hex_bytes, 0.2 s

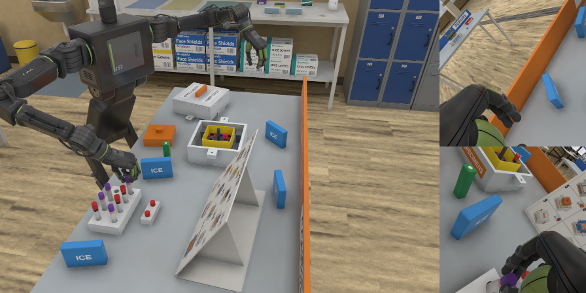R -324 762 924, 0 100 1, 94 0 33, 10, tips 15 32 125, 24 57 126, 6 58 126, -10 40 63, -21 39 57. L 145 569 1456, 0 100 0, -77 0 64, 30, tips 15 -24 125, 23 -69 126, 6 -69 125, -10 -40 66, -22 -39 59. Base. Camera 865, -1 57 82, 100 1 0

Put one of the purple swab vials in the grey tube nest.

7FF7FF73F800800800FFF800800800800800800800800800800800800800800800800800800800800800AEE800800800800800800800800800800800800800800800800800800
